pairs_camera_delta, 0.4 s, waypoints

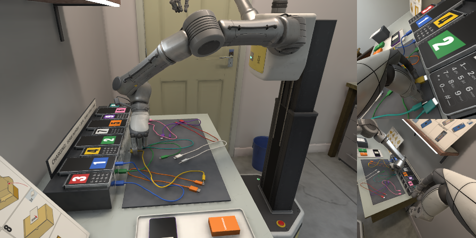R 23 -561 1157, 12 95 30, -71 29 -64, 23, tips 15 31 134, 25 70 135, 6 71 135, -11 71 131. L -157 121 847, -5 92 40, -19 -40 90, 2, tips 18 -38 122, 21 -64 123, 7 -48 68, -11 -47 60. Base. Camera 487, 0 -91 -41

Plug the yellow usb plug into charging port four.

R: position x=+0 y=+0 z=+0 grip=+1 thumb thumb_x=+0 thumb_y=+0 thumb_z=+0 index index_x=+0 index_y=+0 index_z=+0 middle middle_x=+0 middle_y=+0 middle_z=+0 | L: position x=-8 y=+0 z=-1 rotation rx=+0.0 ry=-0.2 rz=+0.4 grip=-2 thumb thumb_x=+8 thumb_y=-23 thumb_z=-11 index index_x=+2 index_y=+21 index_z=-12 middle middle_x=+0 middle_y=+0 middle_z=+0 ring ring_x=+0 ring_y=+0 ring_z=+0 | base forward=+0 left=+0 turn_left=+0.0
